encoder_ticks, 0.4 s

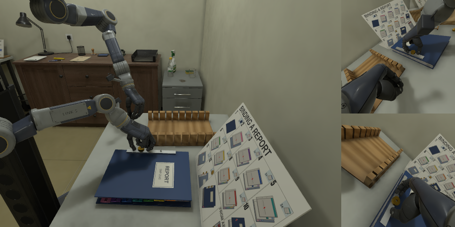R joints 66 1 -100 90 -21 -59 38, 429 -37 61, 0 0 -100, 100 5 0, 40, tips 16 19 124, 23 74 125, 7 74 125, -10 41 60, -22 40 55. L joints 58 76 -138 101 42 -13 51, 370 144 98, -21 -21 -96, -85 52 7, 0, tips 15 -42 124, 22 -51 126, 4 -49 125, -12 -51 122, -28 -53 109. Torso joints 680. Base. Camera 519 -671 561, 4 88 -48, 100 -4 1
2799,2060,909,3070,1811,1382,2475,40,16,19,124,23,74,125,7,74,125,-10,41,60,-22,40,55,2712,2912,476,3197,2530,1903,2624,0,15,-42,124,22,-51,126,4,-49,125,-12,-51,122,-28,-53,109,680,0,0,2048

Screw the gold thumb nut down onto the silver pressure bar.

2700,2342,899,3057,2350,1509,2028,42,15,18,125,23,75,125,6,75,126,-10,40,65,-22,40,59,2712,2913,476,3197,2531,1903,2625,0,15,-44,123,21,-49,125,4,-49,125,-12,-51,122,-28,-53,109,680,0,0,2048
